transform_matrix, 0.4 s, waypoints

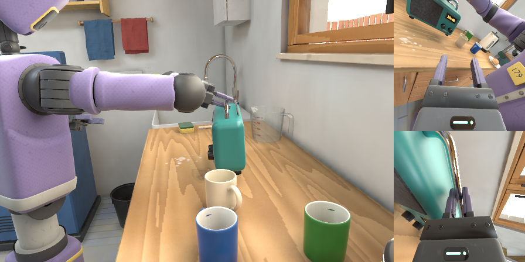R 434 -342 219, 49 -79 -38, 14 -36 92, 12. L 254 27 185, 15 -99 -3, -88 -15 44, 45. Camera -326 -670 372, 83 48 -28, 48 -87 -6
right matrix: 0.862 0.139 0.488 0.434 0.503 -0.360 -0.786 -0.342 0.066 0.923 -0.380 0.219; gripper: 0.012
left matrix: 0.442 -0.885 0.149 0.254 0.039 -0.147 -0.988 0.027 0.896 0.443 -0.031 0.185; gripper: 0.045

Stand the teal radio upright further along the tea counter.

right matrix: 0.902 0.106 0.420 0.404 0.428 -0.367 -0.826 -0.260 0.066 0.924 -0.376 0.214; gripper: 0.000
left matrix: 0.661 -0.725 0.194 0.254 0.172 -0.106 -0.979 -0.008 0.731 0.680 0.054 0.148; gripper: 0.042
